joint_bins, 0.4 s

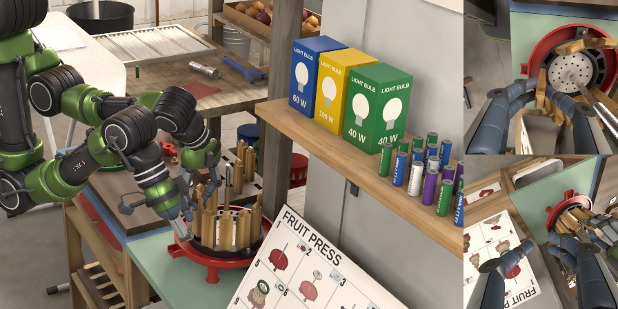R joints 58 -6 137 0 -100 -127, 330 -478 1032, 48 22 -85, 13 94 31, 22, tips 0 -20 145, 12 19 147, -12 19 146. L joints -61 38 66 -32 -86 -119, 433 -303 967, -7 -1 -100, 100 6 -7, 7, tips 0 12 145, 12 -12 146, -12 -12 146. Torso joints 681. Base. Camera -115 -1528 1773, 41 79 -46, 90 -44 3

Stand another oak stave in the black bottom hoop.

128 128 128 128 128 128 44 128 128 128 128 128 128 128 128 128 128 126 121 125 135 135 0 128 127 128 128 129 128 128 129 128 128 128 128 128
